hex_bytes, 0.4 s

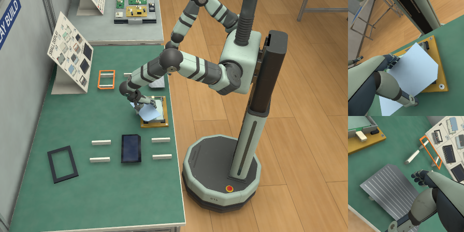R -42 1163 1427, 14 99 2, -99 14 -9, 81, tips 13 -28 93, 18 106 93, 3 106 94, -11 107 91. L -105 1149 1128, -8 99 -8, -78 -12 -62, 81, tips 1 -8 105, 18 -107 93, 3 -107 94, -11 -108 90. Base. Camera 2004, 3 72 69, 100 -4 0

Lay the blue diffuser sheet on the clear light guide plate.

8008008008008008000008008008008008008008008008008008008007B969A7D57E37A1B931BD800800800800800800800800800800800800800800800
